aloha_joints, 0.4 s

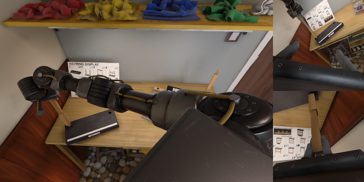R joints 65 -5 -43 43 -49 -75 105, 754 -75 286, 49 -20 -85, 39 92 0, 19. L joints -27 34 -24 139 -5 -26 150, 341 138 267, 75 -59 -30, -59 -40 -69, 110. Torso joints 928. Base. Head -45 46. Camera 107 -57 825, 49 -49 -72, -71 -71 0
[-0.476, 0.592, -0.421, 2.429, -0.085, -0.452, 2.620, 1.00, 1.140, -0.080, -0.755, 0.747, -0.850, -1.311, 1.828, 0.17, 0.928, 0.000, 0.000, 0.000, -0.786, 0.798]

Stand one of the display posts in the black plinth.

[-0.473, 0.593, -0.421, 2.427, -0.086, -0.453, 2.624, 1.00, 1.132, -0.080, -0.784, 0.732, -0.815, -1.285, 1.816, 0.00, 0.928, 0.000, 0.000, 0.000, -0.788, 0.798]
